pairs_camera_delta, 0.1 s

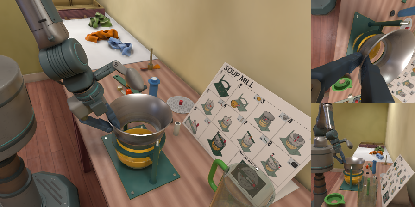R -121 64 658, 29 63 72, 83 -54 14, 4. Camera 1413, 8 -80 -60

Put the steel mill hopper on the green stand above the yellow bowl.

position x=+0 y=+9 z=+8 rotation rx=+0.2 ry=+0.4 rz=-0.5 grip=-4
